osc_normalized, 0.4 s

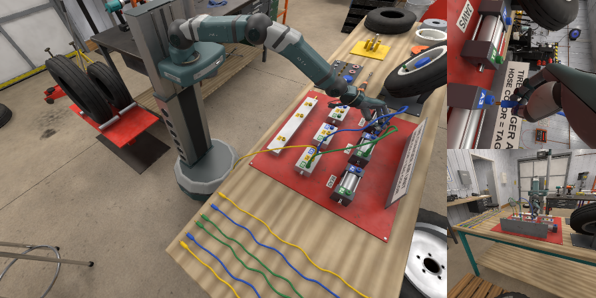R 887 200 972, 70 -33 -63, 54 83 17, 2, tips 12 36 124, 26 53 126, 7 52 124. Base. Camera 806 -578 1570, -45 44 -78, 77 63 -8

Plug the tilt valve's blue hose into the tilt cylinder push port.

[-0.014, 0.008, -0.020, 0.130, -0.047, -0.050, 1.00, 0.000, 0.000, 0.000, 0.000, 0.000, 0.000, 0.000, 0.000, 0.000, 0.000, 0.000, 0.000]
